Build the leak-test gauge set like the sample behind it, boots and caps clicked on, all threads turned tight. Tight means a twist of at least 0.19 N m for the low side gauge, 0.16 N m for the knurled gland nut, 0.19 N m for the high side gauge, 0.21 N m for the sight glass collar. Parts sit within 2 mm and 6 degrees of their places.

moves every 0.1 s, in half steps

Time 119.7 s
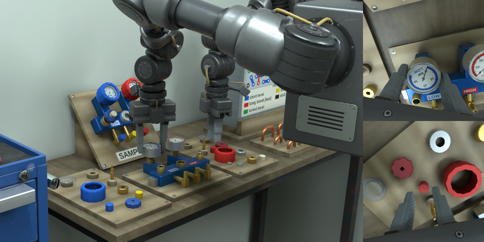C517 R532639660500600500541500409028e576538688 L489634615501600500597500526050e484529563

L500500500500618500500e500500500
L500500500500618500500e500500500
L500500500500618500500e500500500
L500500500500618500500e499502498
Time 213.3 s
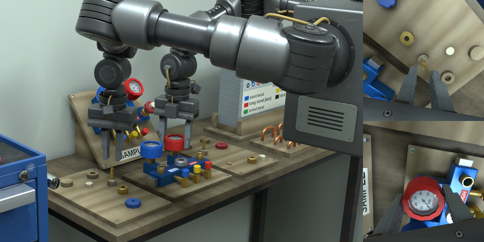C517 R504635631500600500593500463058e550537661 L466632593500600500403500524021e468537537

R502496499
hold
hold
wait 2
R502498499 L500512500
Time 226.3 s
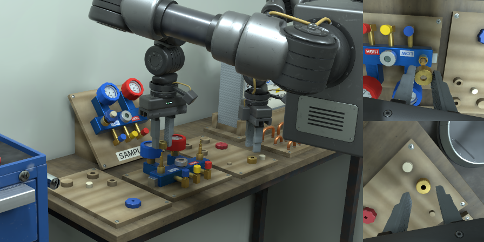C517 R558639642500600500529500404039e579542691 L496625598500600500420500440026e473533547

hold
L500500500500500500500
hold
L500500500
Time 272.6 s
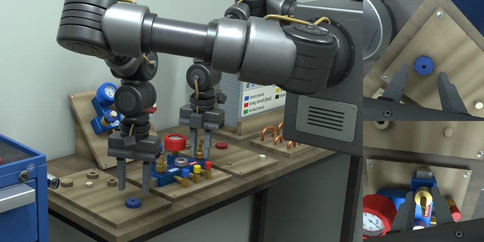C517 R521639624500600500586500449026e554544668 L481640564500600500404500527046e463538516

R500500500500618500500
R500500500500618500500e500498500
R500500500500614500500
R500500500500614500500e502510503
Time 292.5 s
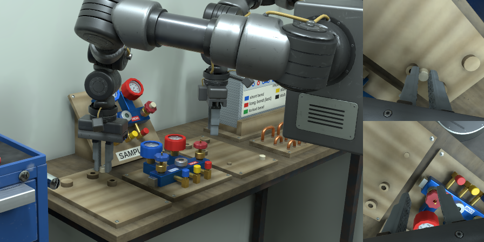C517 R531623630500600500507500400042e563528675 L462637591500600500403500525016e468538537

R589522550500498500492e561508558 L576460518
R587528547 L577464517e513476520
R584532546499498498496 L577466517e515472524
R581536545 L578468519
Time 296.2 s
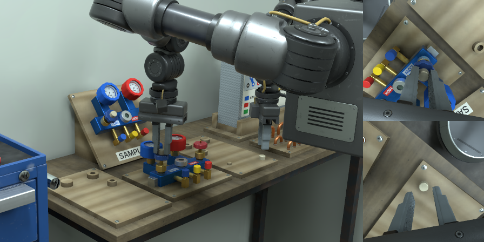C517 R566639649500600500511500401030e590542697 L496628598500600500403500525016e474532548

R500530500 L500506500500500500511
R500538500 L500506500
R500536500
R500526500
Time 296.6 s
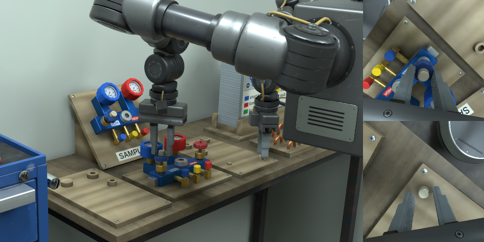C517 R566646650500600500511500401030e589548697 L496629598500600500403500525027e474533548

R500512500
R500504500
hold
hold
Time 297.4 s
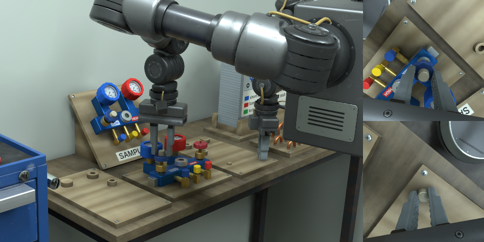C517 R566648649500600500511500401016e589549697 L496629598500600500403500525027e474533548

hold
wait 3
R499486498 L500492500e503486501
R492470495 L499480498
R473456484 L497468495500502500500
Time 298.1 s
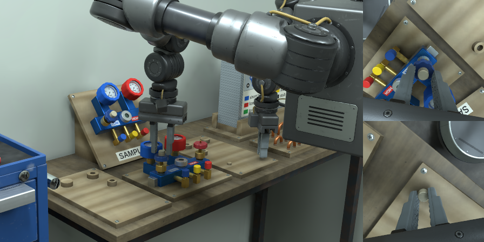C517 R566645649500600500511500401016e589547697 L496628598500600500403500525027e474531548

R453452471e454456472 L491462487500504500508
R429450460e435450458 L479468471500506500500
R412450452e429452448 L466478455500508500521
R404454447e428460444 L460492445500508500500
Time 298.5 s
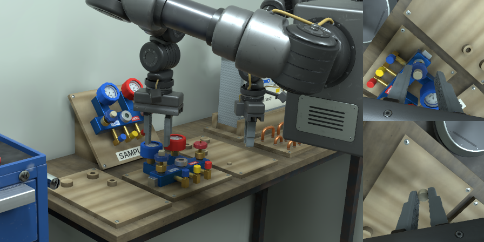C517 R553635642500600500511500401016e577537689 L492621593500600500404500529044e472526541

R403458445e431466440 L459498443500510500518
R404462447e434474438 L460504445500510500500
R407466448e440478436 L461510447500510500508
R415472452e448480438 L465514453500508500500
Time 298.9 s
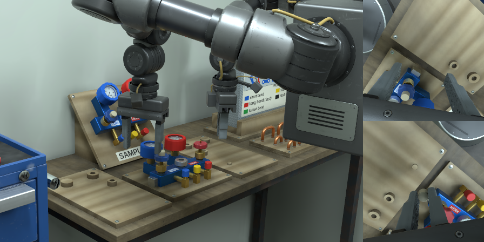C517 R533627631501600500511500401016e563531676 L483622582500600500406500535070e468526529

R430480462 L474514462500508500500
R449490473 L482512476498508501500
R469500484 L491510487498506501500
R486504493 L497506495
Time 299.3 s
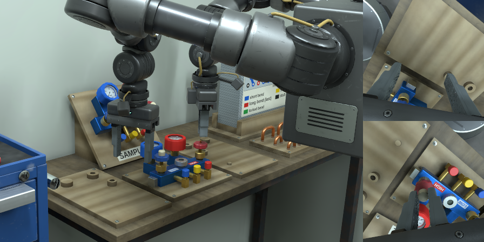C517 R521624624500600500511500401016e556530667 L479625576500600500408500540070e466528523

hold
hold
L500500500
hold
R501506502
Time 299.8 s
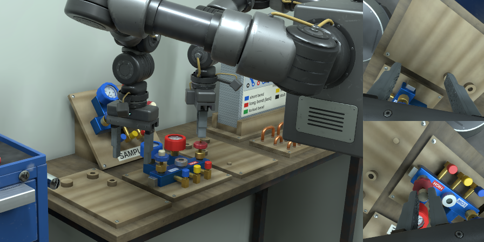C517 R521625624500600500511500401016e556530667 L479625575500600500409500540070e466528523

R501512502
R500514500
R500512500
R500516500
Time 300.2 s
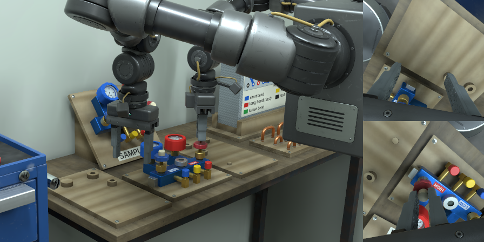C517 R521627624500600500511500401016e556532667 L479625575500600500408500540070e466528523

R500520500
R500520500
R500522500
R500524500
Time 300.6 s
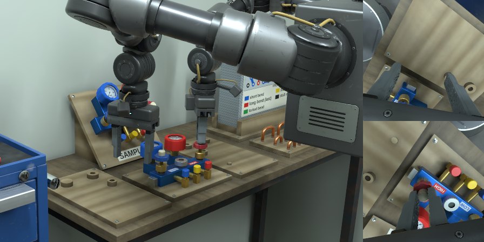C517 R521629624500600500511501401016e555533667 L479625575500600500408500540070e466528523

hold
R500524500
hold
hold
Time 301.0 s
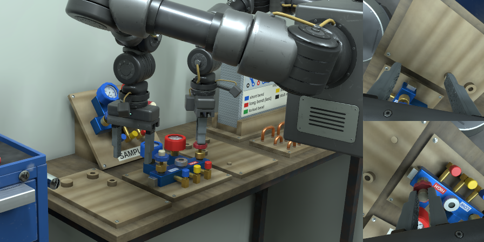C517 R521629624500600501511501401016e555534667 L479625575500600500408500540070e466528523

R503514501
R503504501
R501498502
R500494500
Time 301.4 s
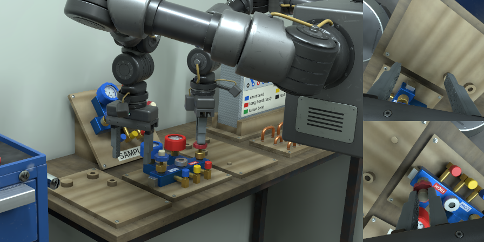C517 R521629624500600500511500401016e555534667 L479625575500600500408500540070e466528523

R502494499
R502494499
hold
R500498500
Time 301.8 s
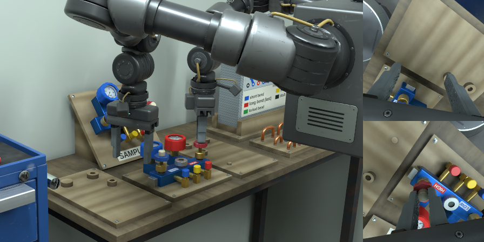C517 R521628624500600500511500401016e556533667 L479625575500600500408500540070e466528523

hold
hold
R502504499
R502506499500500500511
R500506500
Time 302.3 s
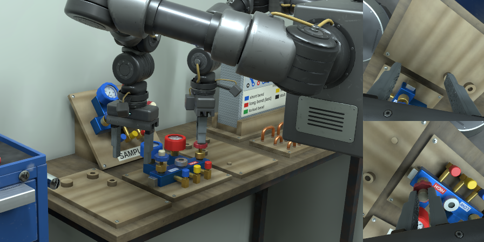C517 R521629624500600500511500401016e555534667 L479625575500600500408500540070e466528523

hold
hold
R502498499
R500486500
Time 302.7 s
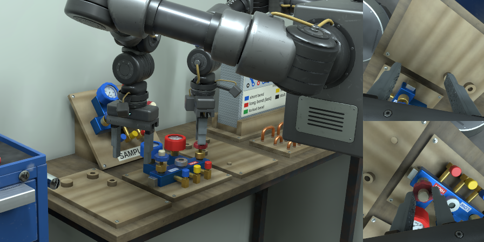C517 R521629624500600500511500401027e555534667 L479625575500600500408500540070e466528523

R504470502
R520462516500490500500e521464518
R543464534500480500519e538464537
R568478554500474500500e556474557
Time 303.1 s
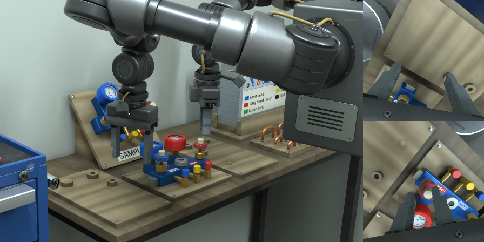C517 R525622627500600500518500402029e560528671 L479625575500600500408500540070e466528523

R580494565500472500536e567490568
R575508561499472498500e563500562
R562514548499474498512e555502548
R542516532500478500500e537506531
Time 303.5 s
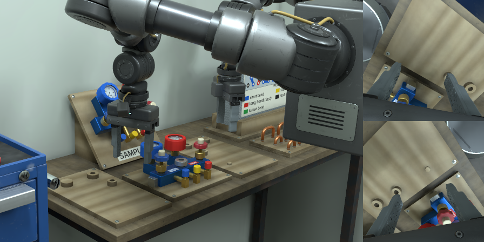C517 R540623639500600499537500407070e572527683 L479625576500600500408500540070e466528523

R526516519502484499500
R513510509502492499500
R504504502500496500500
hold
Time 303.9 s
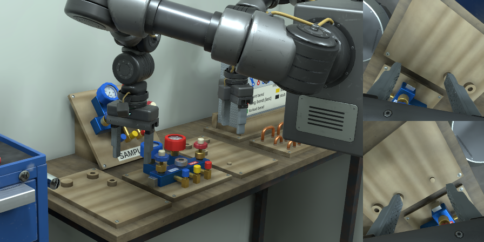C517 R543625642500600500544500410070e575528686 L479625575500600500408500540070e466528523

hold
R500500500
hold
hold
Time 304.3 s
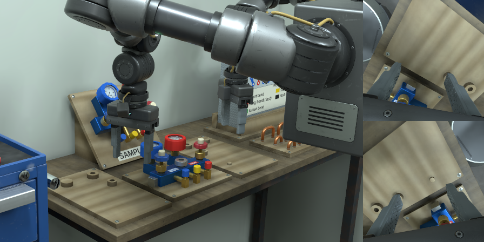C517 R543625642500600500544500410070e575528686 L479625575500600500408500540070e466528523

hold
hold
hold
hold
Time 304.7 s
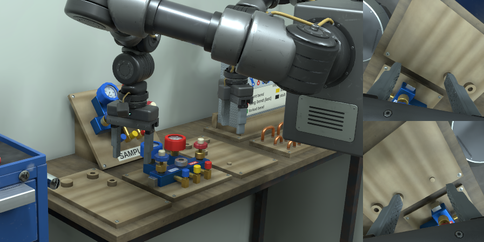C517 R543625642500600500544500410070e575528686 L479625575500600500408500540070e466528523

done
